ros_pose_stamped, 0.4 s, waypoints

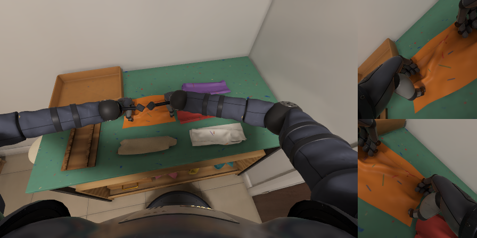R 556 45 795, 1 4 -100, 97 25 2, 51, tips 15 12 124, 21 76 125, 4 80 125, -13 76 121, -28 78 109. L 527 223 795, 3 -3 -100, -100 -8 -3, 43, tips 15 -20 124, 21 -78 125, 4 -78 125, -13 -80 122, -28 -82 110. Base. Head 0 58. Camera 117 0 1410, 53 0 -85, 0 -100 0
right_pose: {position: {x: 0.5560, y: 0.0446, z: 0.7955}, orientation: {x: -0.611, y: -0.792, z: -0.018, w: 0.008}}
right_gripper: {position: 0.0506}
right_thumb: {thumb_x: 0.0149, thumb_y: 0.0124, thumb_z: 0.1242}
right_index: {index_x: 0.0209, index_y: 0.0761, index_z: 0.1249}
right_middle: {middle_x: 0.0042, middle_y: 0.0799, middle_z: 0.1251}
right_ring: {ring_x: -0.0126, ring_y: 0.0765, ring_z: 0.1214}
right_little: {little_x: -0.0275, little_y: 0.0780, little_z: 0.1095}
left_pose: {position: {x: 0.5268, y: 0.2231, z: 0.7950}, orientation: {x: 0.734, y: -0.679, z: 0.023, w: 0.002}}
left_gripper: {position: 0.0430}
left_thumb: {thumb_x: 0.0150, thumb_y: -0.0201, thumb_z: 0.1237}
left_index: {index_x: 0.0210, index_y: -0.0780, index_z: 0.1252}
left_middle: {middle_x: 0.0040, middle_y: -0.0782, middle_z: 0.1247}
left_ring: {ring_x: -0.0127, ring_y: -0.0802, ring_z: 0.1216}
left_little: {little_x: -0.0281, little_y: -0.0822, little_z: 0.1097}
base: {forward: 0.0000, left: 0.0000, turn_left: 0.000}
head: {pan: 0.002, tilt: 1.014}

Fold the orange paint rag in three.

right_pose: {position: {x: 0.5581, y: 0.0451, z: 0.7939}, orientation: {x: -0.611, y: -0.791, z: -0.004, w: 0.019}}
right_gripper: {position: 0.0254}
right_thumb: {thumb_x: 0.0154, thumb_y: 0.0284, thumb_z: 0.1231}
right_index: {index_x: 0.0205, index_y: 0.0677, index_z: 0.1241}
right_middle: {middle_x: 0.0043, middle_y: 0.0736, middle_z: 0.1244}
right_ring: {ring_x: -0.0126, ring_y: 0.0685, ring_z: 0.1214}
right_little: {little_x: -0.0276, little_y: 0.0702, little_z: 0.1095}
left_pose: {position: {x: 0.5294, y: 0.2233, z: 0.7943}, orientation: {x: 0.735, y: -0.678, z: 0.005, w: 0.018}}
left_gripper: {position: 0.0562}
left_thumb: {thumb_x: 0.0146, thumb_y: -0.0102, thumb_z: 0.1241}
left_index: {index_x: 0.0210, index_y: -0.0803, index_z: 0.1251}
left_middle: {middle_x: 0.0040, middle_y: -0.0814, middle_z: 0.1259}
left_ring: {ring_x: -0.0127, ring_y: -0.0811, ring_z: 0.1216}
left_little: {little_x: -0.0280, little_y: -0.0829, little_z: 0.1097}
base: {forward: -0.0002, left: 0.0000, turn_left: 0.000}
head: {pan: 0.003, tilt: 1.013}
